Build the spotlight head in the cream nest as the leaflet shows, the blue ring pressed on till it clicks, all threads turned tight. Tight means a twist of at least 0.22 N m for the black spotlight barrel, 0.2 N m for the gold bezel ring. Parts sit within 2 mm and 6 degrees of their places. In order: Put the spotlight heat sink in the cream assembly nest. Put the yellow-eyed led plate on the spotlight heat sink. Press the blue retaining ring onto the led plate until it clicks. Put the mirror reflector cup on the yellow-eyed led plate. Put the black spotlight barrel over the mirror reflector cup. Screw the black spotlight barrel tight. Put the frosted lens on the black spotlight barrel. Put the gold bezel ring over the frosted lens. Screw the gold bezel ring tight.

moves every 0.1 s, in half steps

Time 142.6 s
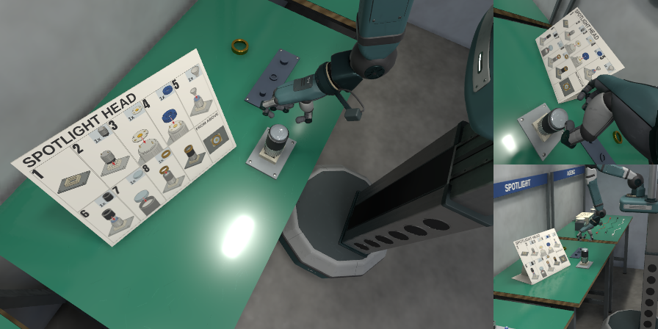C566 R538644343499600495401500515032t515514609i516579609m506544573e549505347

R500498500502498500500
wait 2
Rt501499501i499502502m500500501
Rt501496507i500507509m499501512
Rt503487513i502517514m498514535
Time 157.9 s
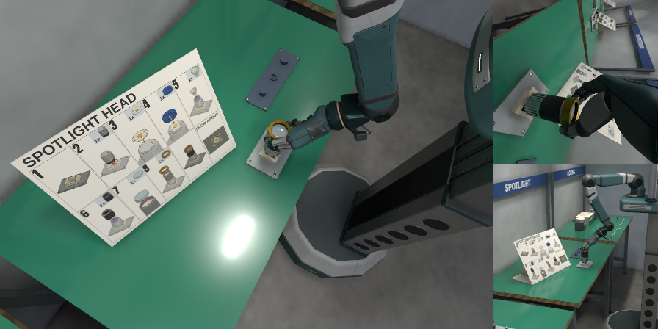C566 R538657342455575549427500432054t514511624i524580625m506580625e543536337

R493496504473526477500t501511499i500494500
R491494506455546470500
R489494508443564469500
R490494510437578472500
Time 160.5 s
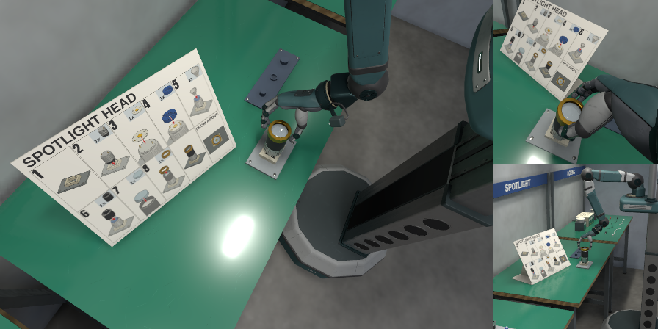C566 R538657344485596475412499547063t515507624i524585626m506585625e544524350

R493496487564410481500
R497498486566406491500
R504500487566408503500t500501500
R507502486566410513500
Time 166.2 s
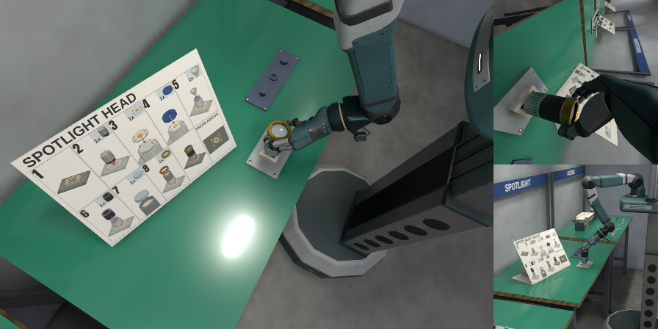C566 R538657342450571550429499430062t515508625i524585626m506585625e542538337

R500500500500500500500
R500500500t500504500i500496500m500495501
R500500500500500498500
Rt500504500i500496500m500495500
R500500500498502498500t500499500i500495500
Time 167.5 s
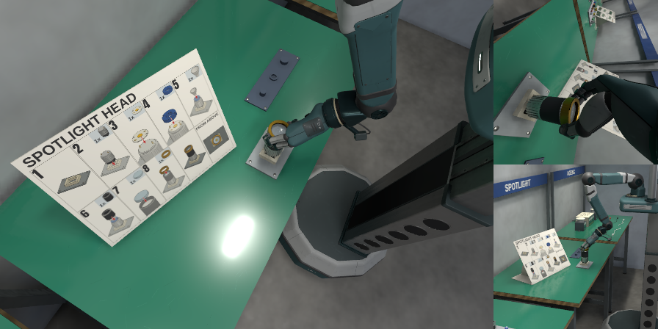C566 R538657342464581545422500438054t515511624i524579625m506579625e543531338

R489494508445564468500
R490494510437578472500
R492496512435586480500
R496498511435590493500
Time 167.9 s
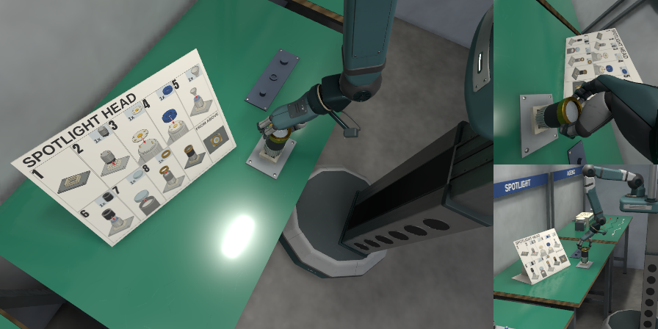C566 R538657343497599515401499486053t515511624i524579625m506579625e545519344

R500498512436592505500
R504500511438590514500
R508504511440584524500
R510506510442574534500
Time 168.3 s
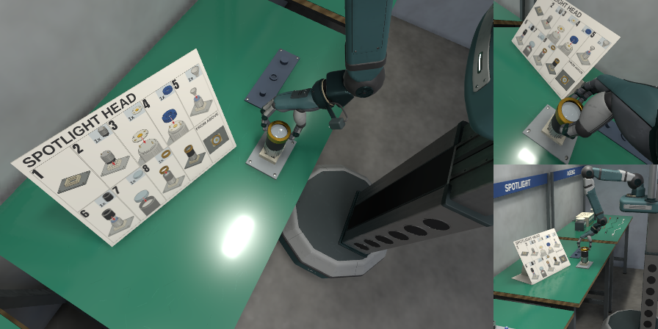C566 R538657344485595473413499549053t514511624i524579625m506579625e544524350

R512506508445564540500
R511506506455548540500
R509506504466534535500
R504504501480518522500
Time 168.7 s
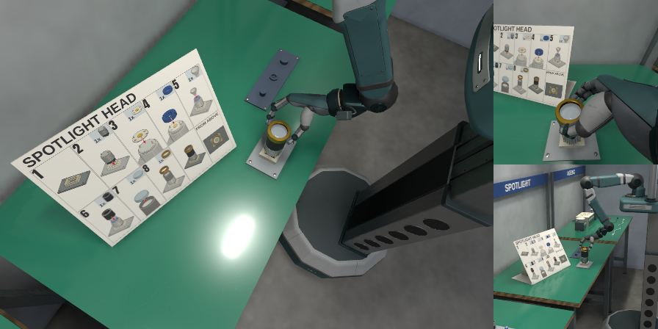C566 R538657344449575457436500577053t514511624i524579625m506579625e544542353

R502502500
hold
hold
Rt502506500i500497500m500497500
R500500500504498497500t499500500i500499500m500499500
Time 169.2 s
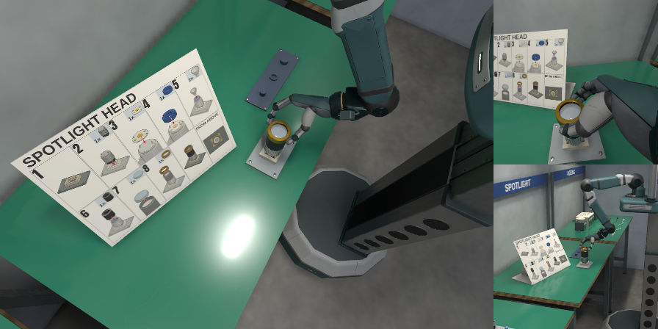C566 R538657344445571456438500579054t514511624i524580625m506579625e544545353

R496498499513488485500t500498500i500502500m500502500
R491496498525476473500t500496500i500504500m500504500
R489494494540460464500i500504500m500504500
R491494494551444459500
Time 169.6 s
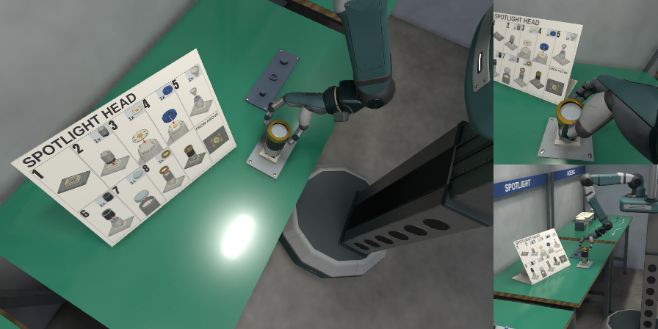C566 R538657344465586463426499567061t514507624i524583626m506582625e543533352

R490494492558428464500t501501500i500502500m500503500
R492494489561418469500
R493496487564410481500
R497498486564408491500
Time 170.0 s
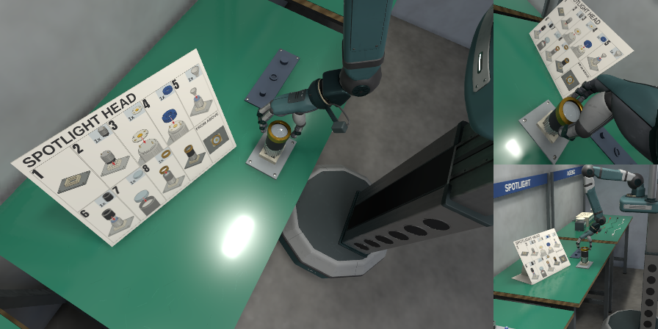C566 R538657343498600495401499516063t515507624i524585626m506585625e545519347

R501500485566408503500
R507502486566410513500
R510506488566418526500
R512506489562428533500
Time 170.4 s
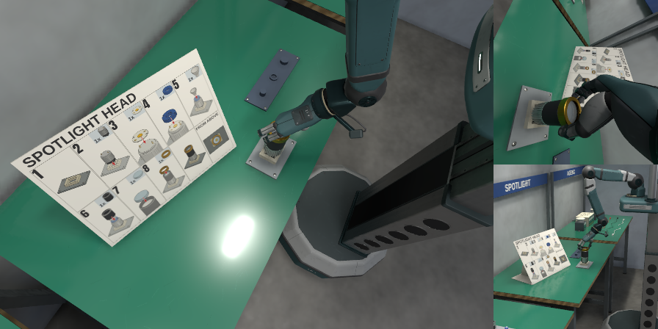C566 R538657343485593532409499459063t515507624i524585626m506585625e544524341

R511506494552446535500
R509506496539464531500
R506504499520482518500
R502502500507494507500
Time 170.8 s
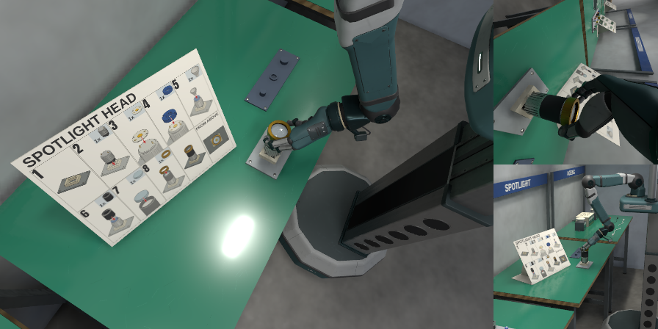C566 R538657342451571550429500430063t515507624i524585626m506585625e542538337

hold
hold
Rt500505500i500495500m500495500
R500500500498502498500
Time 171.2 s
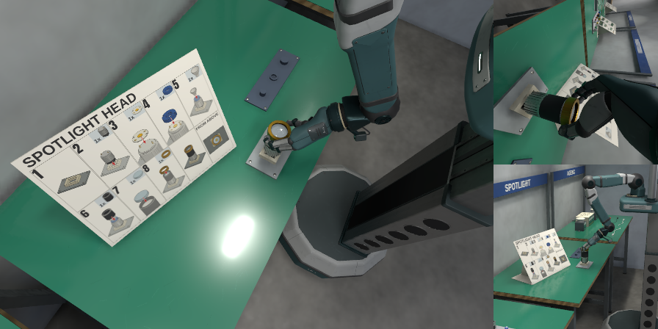C566 R538657342450571550429500429058t515509624i524582626m506583625e542538337

Rt500505500i500495500m500495500
R500500500498502498500t501499500i500495500m500495500
R500500500497502496500t501503500i500499500m500499500
R500498500497502496500t501508499i500498499m500498499
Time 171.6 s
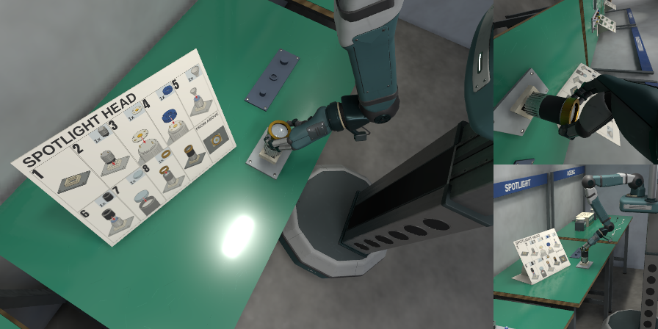C566 R538657342452573549428500430056t515509624i524580626m506580626e542537337

R500500502498502498500t501513499i499497499m500497499
R498500502495504497500m500496499
R496496503485514487500t501512499i499493500m500494499
R493494504471526477500
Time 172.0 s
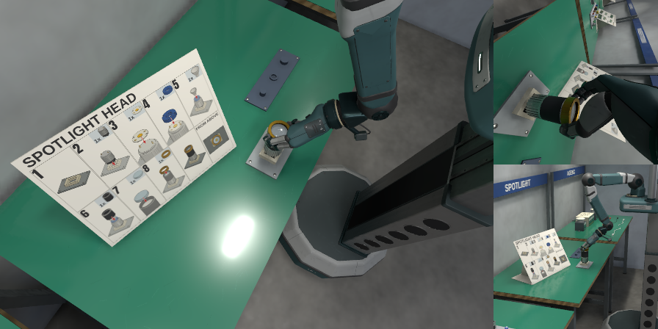C566 R538657342461579547423500436054t515511624i524580625m506580625e543534338

R491494506455546470500
R489494508445564468500i500494499
R490494510438576474500
R492496512435586482500
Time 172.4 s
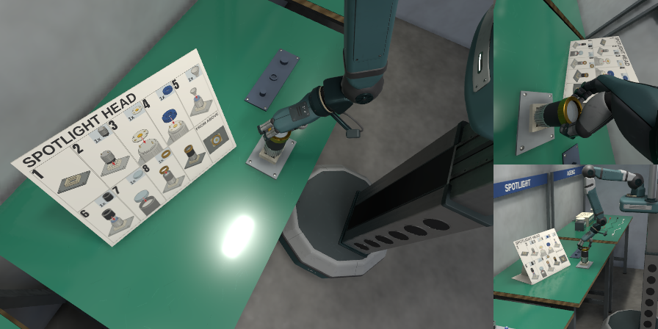C566 R538657343491596525404499470053t514511624i524580625m506579625e544521343

R496498511435590493500
R500498512435592503500
R504500511436590515500
R508502511438584525500
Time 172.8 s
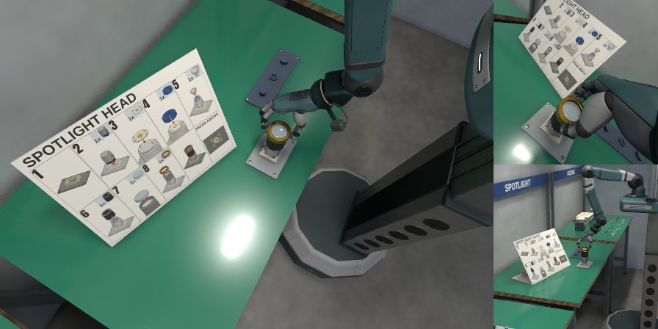C566 R538657343488597477410499543053t514511624i524579625m506579625e545522349

R510504510442574534500
R512506508445564540500
R511506506455548540500
R509506504466532535500
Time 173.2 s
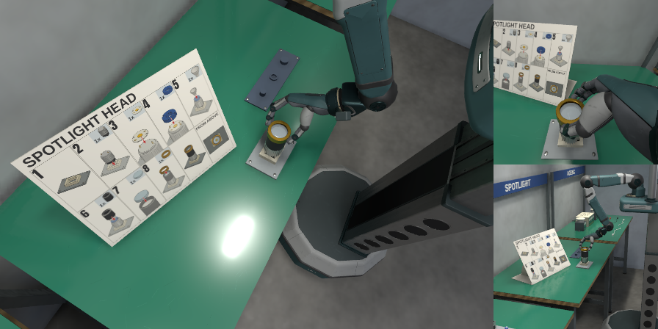C566 R538657344451577458435500576053t513511624i524580625m506579625e543539352

R505504503482518522500t504512500i499494500
hold
hold
hold
Rt501506500i499497500m500498500
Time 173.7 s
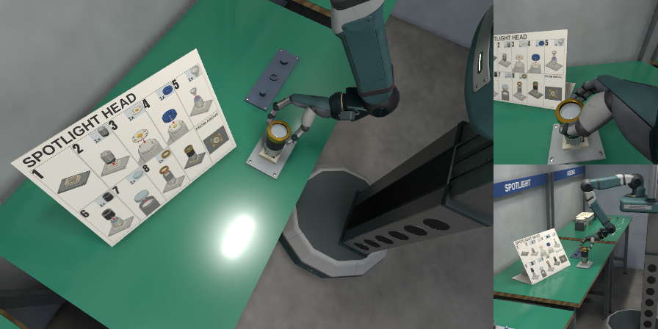C566 R539657344444571457438500579053t515511625i524580626m506579625e544545353

R500500498504498497500t499500500i500499500m500499500
R496498499513488485500t500498500i500502500m500502500
R493496497525476473500t500496500i500504500m500504500
R489494494540460464500i500504500m500504500
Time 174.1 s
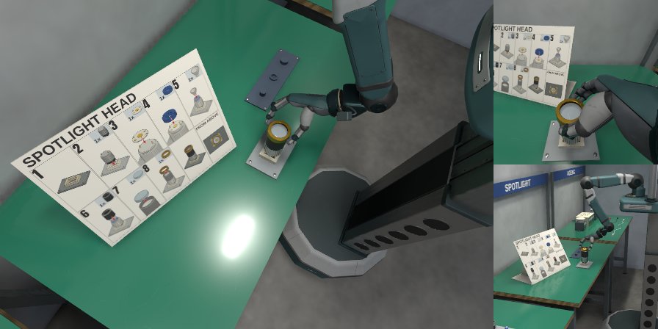C566 R538657344455580459432499573058t514509625i524582626m506582625e543539352

R489494494551444459500
R490494492558428462500t500501500i500502500m500502500
R492494489561418469500
R495496487564412481500
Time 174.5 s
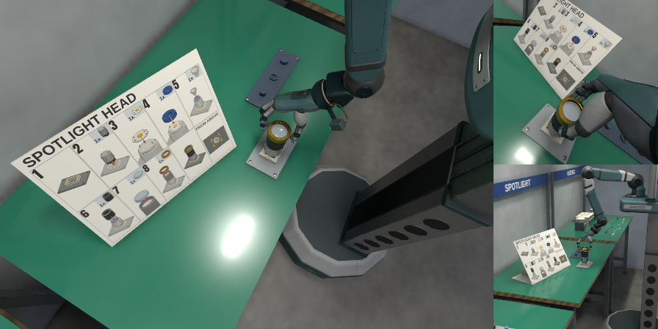C566 R538657344489597479408499540063t515507625i524585626m506584625e545522349

R497498486566408491500
R502500487566408503500
R505502487566410513500
R510506488566418524500
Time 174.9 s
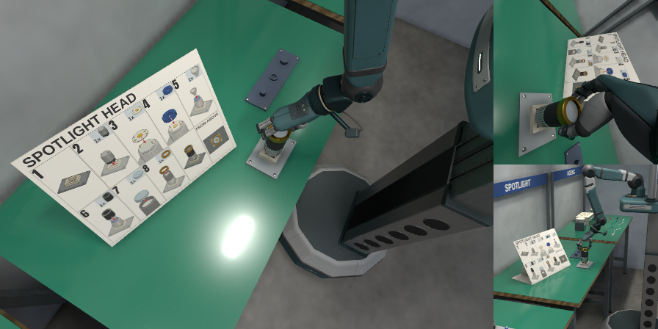C566 R538657343489595528406499467062t515508625i524585626m506585625e544521342

R512508489562428533500
R511506494552446535500
R509506496539464531500t501500500
R506504499520482520500
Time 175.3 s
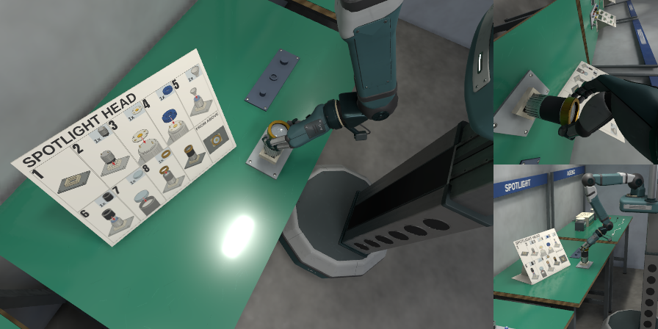C566 R538657342454574549427500431062t515508625i524585626m506585625e542536337

R502502500508494509500
hold
hold
Rt500504500i500497500m500495501
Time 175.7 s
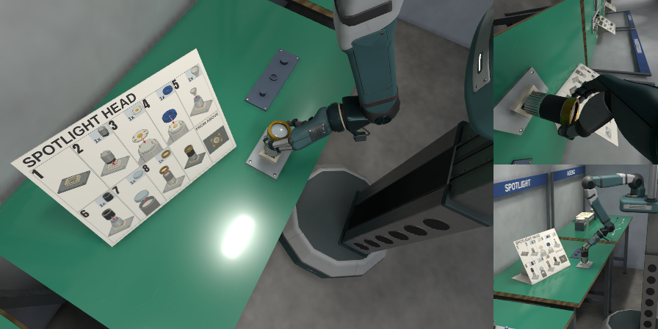C566 R538657342450571550429500429062t515508625i524585626m506585625e542539337

R500500500498502498500
R500500500497502496500i500497500m500495500
R500498500497502496500t500498500i500496500m500499500
R500498500498502498500i500496500
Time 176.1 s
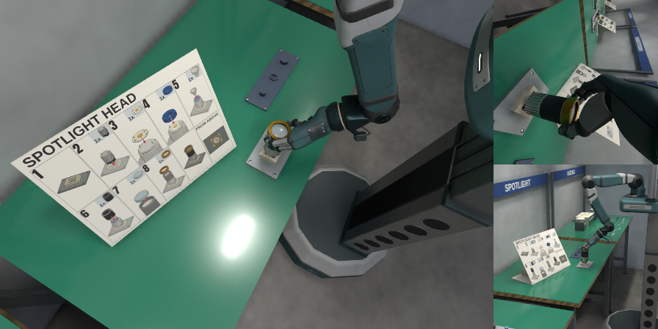C566 R538657342452572550428500430057t515509625i524581626m506581626e542537337

R500500500498502498500i500495500
R500500502498502498500i500499500
R500500502495504495500t500504499i499498499m500497499
R496498503485514487500t500508500i499496499m500495499
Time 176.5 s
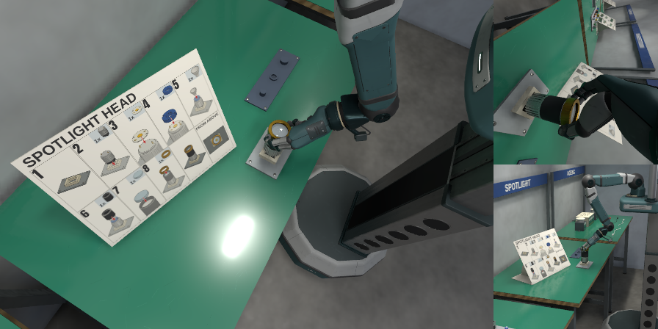C566 R539658342455575548426500432056t515509624i524579625m506580625e542536337

R493496504473526477500t501510499i499494499m500494498
R491494506457546470500m500495499
R489492508445562468500t501511499i500493499m500494499
R490492510438578474500
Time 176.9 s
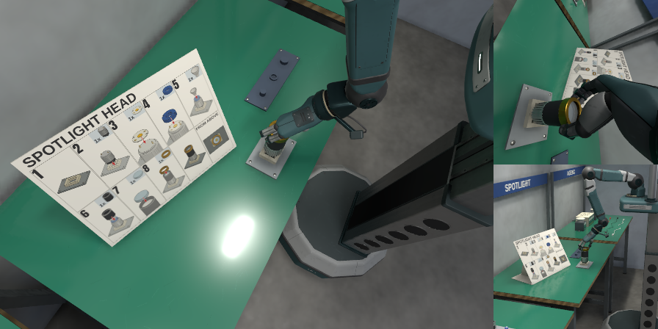C566 R538657343487594530407499463054t515510624i524578625m506578625e544523341

R494494511435586480500
R498496511435592493500
R500498512435592503500
R505500513438590514500
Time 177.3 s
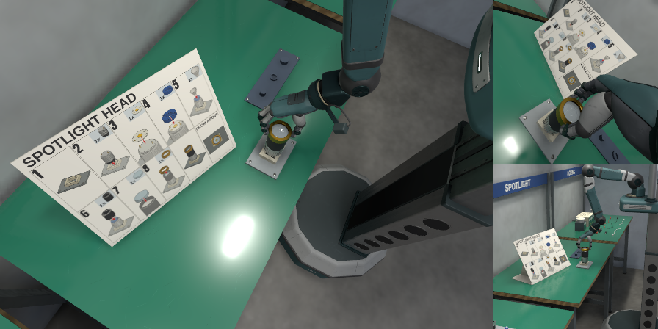C566 R538657343496599487404500528053t514510624i525578625m506578625e545520347

R509502513438584525500
R510504508442576534500t503511500
R512506508445564540500
R511506506455548540500
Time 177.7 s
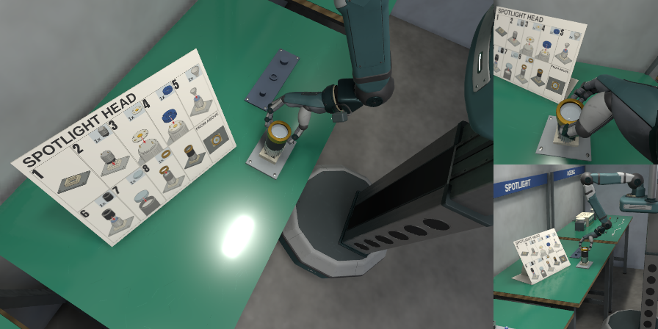C566 R538657344459582460430500572054t514510624i525578625m506578625e543534352

R511506504466532535500
R506504501482518522500
R502502500494506509500
hold
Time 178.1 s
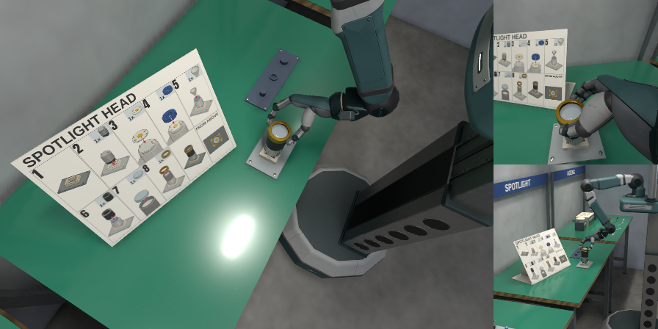C566 R538657344445571456438500579054t514509624i525578625m506578625e544545353

hold
Rt503509500i499496500m500496500
R500500500504498497500t501503500i500499500m500499500
R498498498513488485500t500499500i500501500m500501500
R493496497525476473500t499497500i500503500m500503500
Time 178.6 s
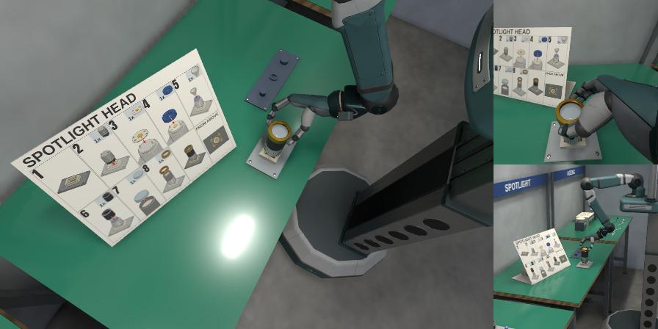C566 R538657344452577458434500575056t515508625i525580625m506580625e544543353

R489494494540460464500t499496500i500503500m500503500
R488494492549444460500
R490494492558428462500t500501500
R492494489561418469500i500503500m500503500
